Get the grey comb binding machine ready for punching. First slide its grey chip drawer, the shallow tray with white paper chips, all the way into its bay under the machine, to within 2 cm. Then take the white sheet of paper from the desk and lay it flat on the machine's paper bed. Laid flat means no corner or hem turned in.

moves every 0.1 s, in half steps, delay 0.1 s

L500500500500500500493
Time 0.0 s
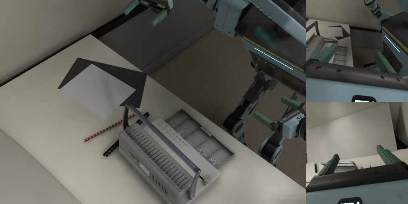C551 R486699508441512420420504559110e525724622 L593728434447529580584503555110e670771403

R494514494496498500500 L496506503499496497500
R486536484487492502494 L494514508498492495478
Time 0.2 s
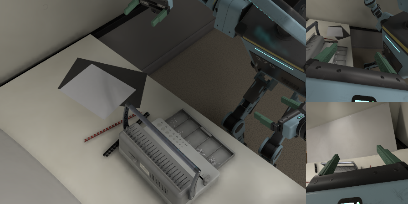C551 R486700508442511419419505559110e525726622 L592729434446530579583502556103e670771403

R473562474478488502500 L485524515498484490500
R464580470471486503496 L478536520499476484482
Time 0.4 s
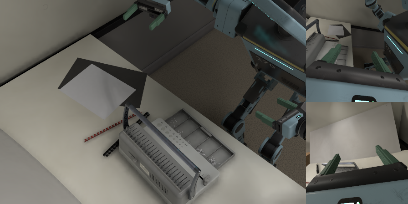C551 R484704506444506417417507556104e524729622 L592730435444532577581500558088e671772403

R461590470471482503500 L476544524499472481500
R460592477477480501495e496570491 L475544525499470481481
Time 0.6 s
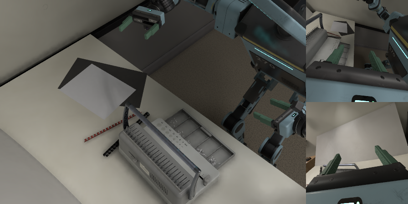C551 R479716502451493413413513548100e523741621 L588736439438537569573494568071e674773403

R457596482485482499500e496572486 L475544525497468480500
R455594487492482498495 L475546525497470480482
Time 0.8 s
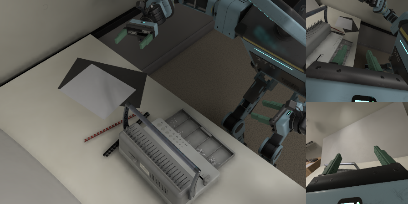C551 R474726499457488410410516541095e522749620 L585741442433543561563490577055e676772403

R454592494499482497500 L478544525499472481500
R453588502506484497500 L481542524498472483500
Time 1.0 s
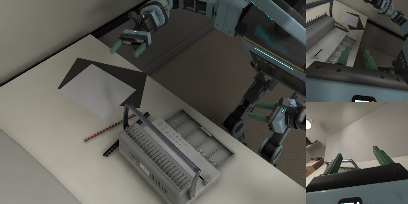C551 R469737498464488408408517534090e522752618 L583746444430548553554486583038e677772403

R456578511511488497494 L483536520497474485484
R459570517514490494500 L483534518499478486500
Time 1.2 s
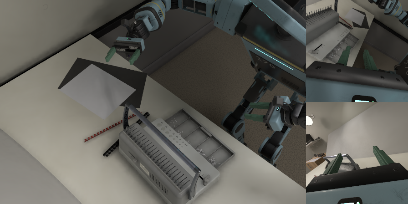C551 R465743498468491406406517530084e521751618 L581749446429552547546485587031e677771403

R463566519520492492500 L484532517499480486500
R464566522524494493495 L486532518499478486485
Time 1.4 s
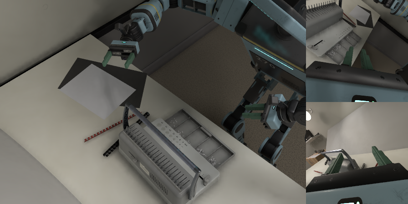C551 R461750499472497404405517527084e520748617 L580753448428556541538482591022e675771403

R464570526530494491500 L484538521498474483500
R462570530535494489496 L480544525499470481492
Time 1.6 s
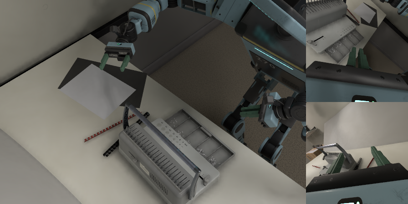C551 R456759502475510404405517526079e519747616 L577758451428562532526481595005e671770403

R462564534538498488500 L479546527497470480500
R466558534540500489496 L480546525497470480500
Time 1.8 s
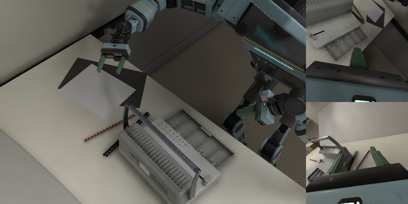C551 R452766505477524406405517527075e518746614 L575763454430567523513480597000e665770403

R471550534539502491500 L481546526498470478500
R473546533537504490497 L482546525498470478500
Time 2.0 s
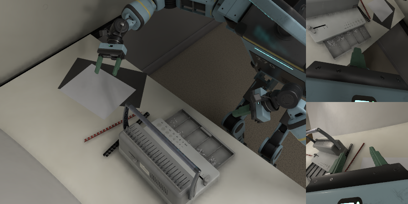C551 R449772509478538410406516530071e517746613 L573768457433573515501481598000e658770405

R475540534538504488500 L480546525497468480500
R478534533538506488497 L481546526497468480500
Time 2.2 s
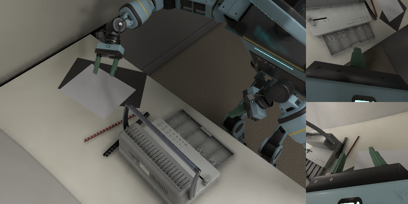C551 R446776512479551417407515533068e516746611 L571773459438578506487482598000e650770408

R480534533537508490500 L483546527497470480500
R481530531536508492496 L484544526499470481500e439486525
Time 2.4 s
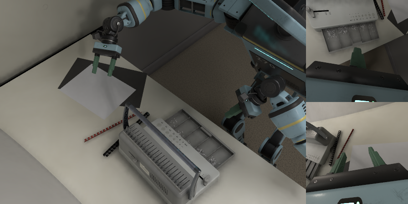C551 R444779515478560423408514537065e515746610 L569777462442581500478484596000e646771409

R484528530537510490500 L483544527500470479500e441464518
R486524531537512490497 L483544527498470478500e441454518
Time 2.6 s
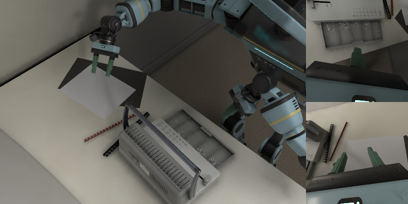C551 R442782518478571433410512541061e514746607 L567782465448585494466486593000e640770412

R487524529537512490500 L483544527497470480500e440454523
R487522529535514489500 L486544527499470481500e445460527
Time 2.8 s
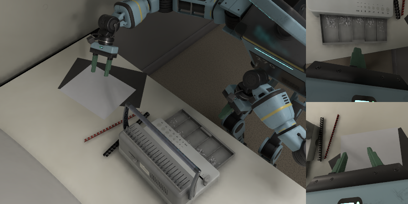C551 R440785522478582447413508549058e511745602 L565788468459590485451492587000e630762416

R490520527532516490500 L487540525499472481500e449468532
R492516523532516492496 L488534523499476484500e456474531
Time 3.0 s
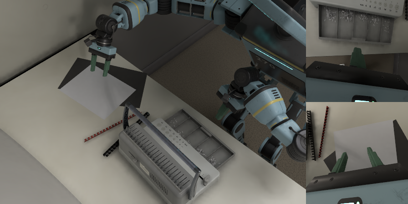C551 R439787525479587456415506553058e510745600 L564792470465592482444495583000e627760417

R493512517525512495500 L492522516498484490500e471480521
R496508512516508495500 L495512509498490495500e483486511
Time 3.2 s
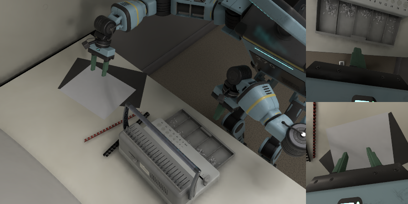C551 R438789527479593469419501559054e509745595 L562796473473594478436499577000e620756422

R499504506508504498500 Le493492505
hold
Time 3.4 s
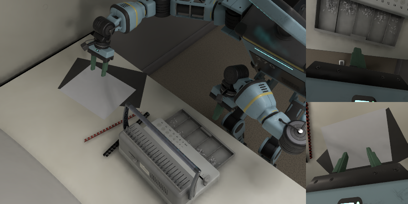C551 R438790528479594473421500561054e508745594 L562796473474594477435500576000e619755422

hold
hold
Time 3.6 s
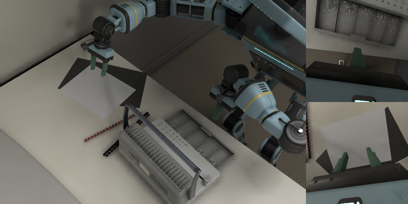C551 R438790528479594473421500561054e508745594 L562796473474594477435500576000e619755422

R497520489 L498528499e503492495
R491542479500498500500 L497554496e502494496
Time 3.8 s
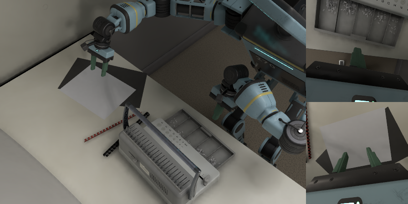C551 R437791527479594473420500561054e508745593 L562798474474594477435500576000e619755422

R486558475 L491562491
R485560474500498500500 L486558488
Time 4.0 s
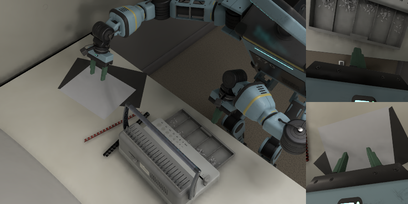C551 R436797525480594473420500560054e507747590 L561805473474594477435500576000e620756422

R487554477 L477536479
R491546482 L467512469
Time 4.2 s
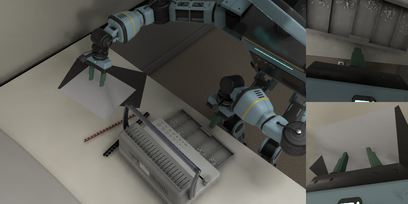C551 R435804522480594473419500559054e506750586 L559810471474594477435500576000e621758422

R495536488 L452500459
R496528495 L442500451499500502500
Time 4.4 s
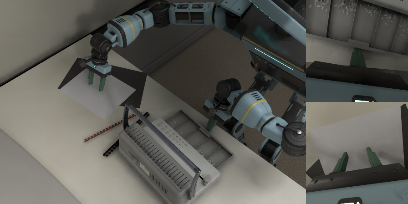C551 R434808520480594473419500559054e506752584 L554810466474594477435500576000e621757422

R498522499 L438500447498500504500
R500520500 L439498445497500505500
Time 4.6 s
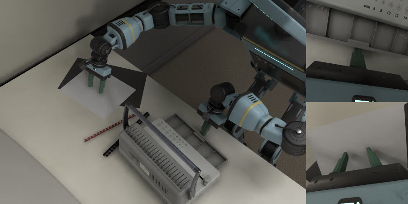C551 R434810520480594473419500559054e506752583 L549810462474594477435500576000e620757422

R500512500 L447498454
L458500464
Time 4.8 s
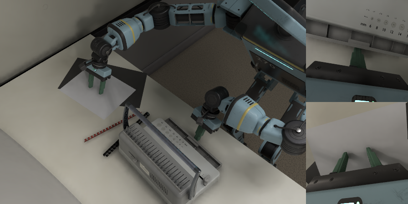C551 R434811520479594472419500559054e506753583 L541810455472593476435500576000e619756423

L467500473
L475500480
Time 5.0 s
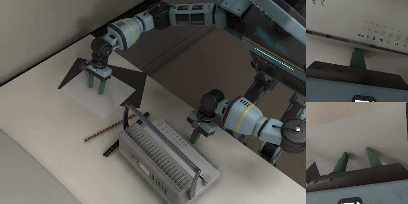C551 R434811520479594472419500559054e506753583 L538810452472593476435500576000e618756424

L486500488
hold
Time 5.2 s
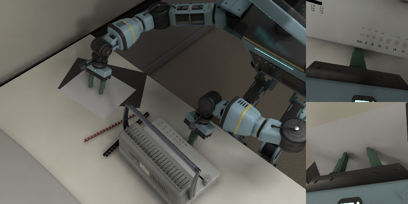C551 R434811520479594472419500559054e506753583 L536810451472593476435500576000e618756424

hold
hold
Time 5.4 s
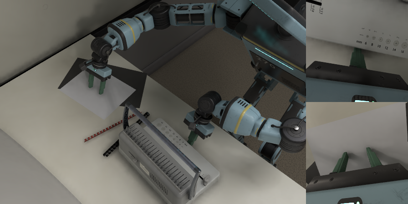C551 R434811520479594472419500559054e506753583 L536810451472593476435500576000e618756424

hold
R500510500501500498495 L506478506
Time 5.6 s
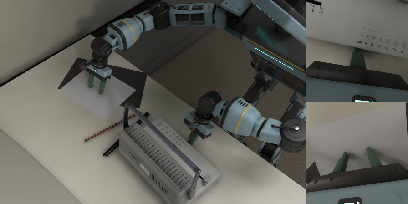C551 R434811520479594472419500559054e506753583 L536810451472593476435500576000e618756424

R500508500501500498490 L520454513497500501510
L541444508499504502508e523466469
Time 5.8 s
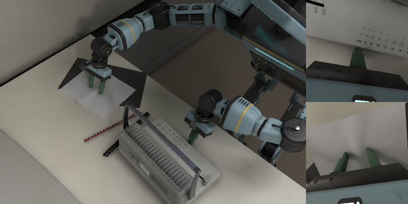C551 R434811520479594473419499559045e506753583 L537807452472593476435500576000e618755424

R502508501498500499497 L558444492500510500516
L572452470500516500500
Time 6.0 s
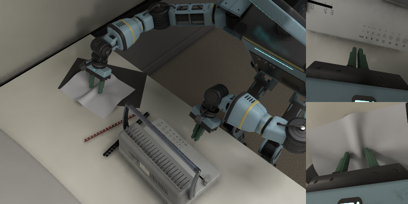C551 R434811520479594472419500559042e506753584 L544799452470592476437500578009e623749418

R502508501501500498490 L582460455499518502518
R503508499501500498490 L585466450499520502500
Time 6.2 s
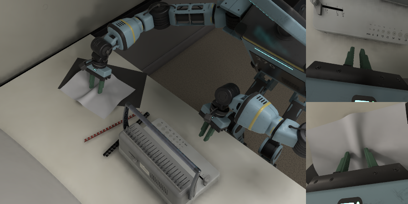C551 R434811520479594472420500559035e506753584 L551795448468592478442499581023e626748415

R501508498501498498490 L584466449500520500511
R500508500501500498490 L584466449500520500500
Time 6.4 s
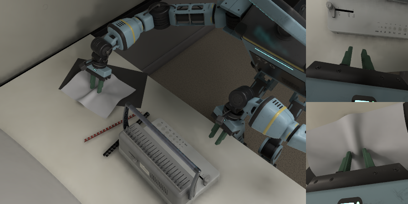C551 R434811520479594472419500559026e506753584 L560791443466592480448499585034e637747408

R501508498501500498490 L586466448497520501510e610478459
R503508499500500500490 L585466450497520501500e615478466
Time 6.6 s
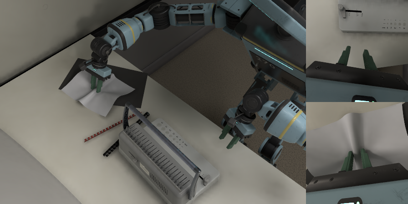C551 R434811520480594473419500559015e506753583 L572786436463591482456500590048e654744400

R502508501500500500492 L584466449500520500509e613482479
R502508501501500498493 L580468452500518500500e617486485
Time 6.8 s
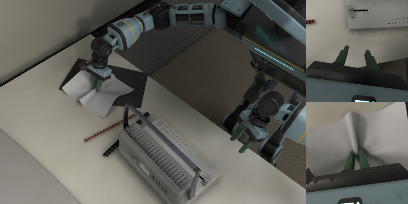C551 R434811520479594472419499559010e506753584 L581783430461591485463500593057e667742397

R501508498501500498495 L574472455499516502503
L553480469500512500500
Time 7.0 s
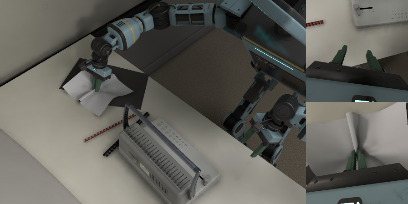C551 R434811520479594472419499559006e506753583 L589779425459590487469500595060e679741397

R500506500 L530488482500508500500
L512494490
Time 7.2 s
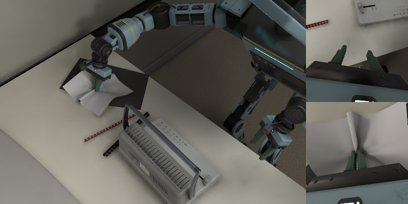C551 R434811520479594473419499559004e506753583 L593778423459590488472500596060e685740397

R502504501
R502486501 L500500500
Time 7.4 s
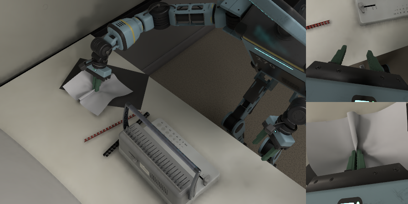C551 R434811520479594473419500559003e506753583 L594778423459590488473500596060e685740397

R500464500
R501440498e497470505
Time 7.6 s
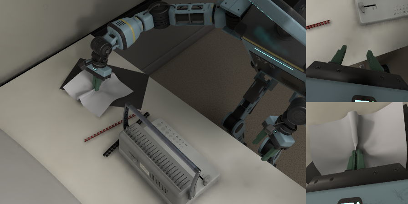C551 R434808520480594473419500559002e506752584 L594778423459590488473500596060e685740397

R504428497
R508424498
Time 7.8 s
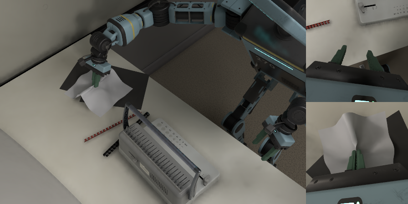C551 R434799520479594473419499559002e506748585 L594777423459590488473500596060e685740397

R513424498 L500502500
R518424496
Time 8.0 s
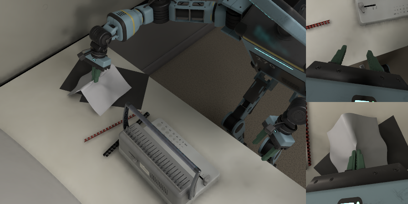C551 R435793520479594473419499559002e506746585 L594778423459590488473500596060e685740397

R523426494
R521442495
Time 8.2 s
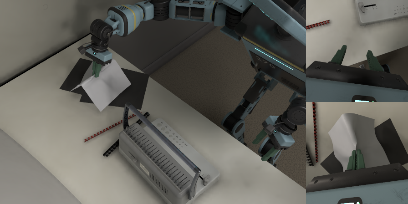C551 R438782519479594473419499559002e506742587 L594778423459590488473500596060e685740397

R514458496
R506478497
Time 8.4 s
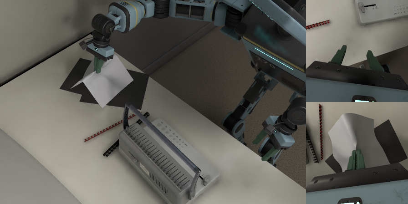C551 R440777519479594473419499559002e506741588 L594778423459590488473500596060e685740397

R503494499
hold
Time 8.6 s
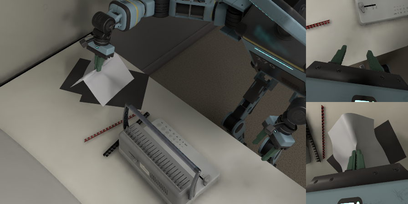C551 R440776519479594473419499559002e506740587 L594778423459590488473500596060e685740397

R500500500498500499500
hold
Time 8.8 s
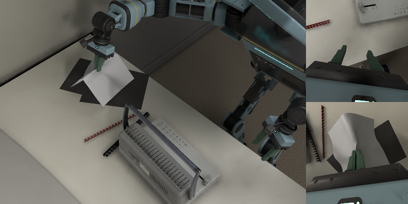C551 R440776519480594472419500559002e506741588 L594778423459590488473500596060e685740397

hold
hold
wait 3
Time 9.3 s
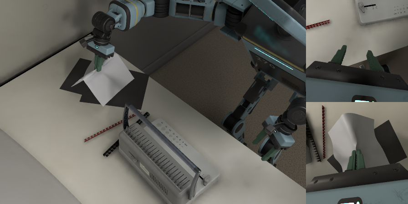C551 R440776519480594472419500559002e506741588 L594778423459590488473500596060e685740397

R523496494500502500500
R549490488500504500500
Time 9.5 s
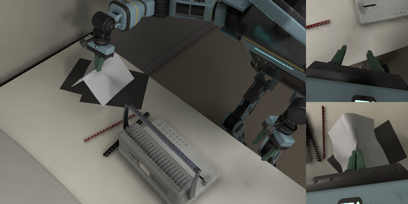C551 R442776518479594472420500560002e506741589 L594778423459590488473500596060e685740397

R576484481502508501500
R594482477503510499500
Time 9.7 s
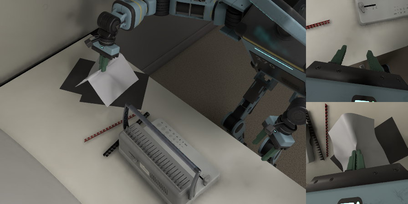C551 R447775517479594473421500561002e507741591 L594778423459590488473500596060e685740397

R601482472501512498500
R603482468500512500500
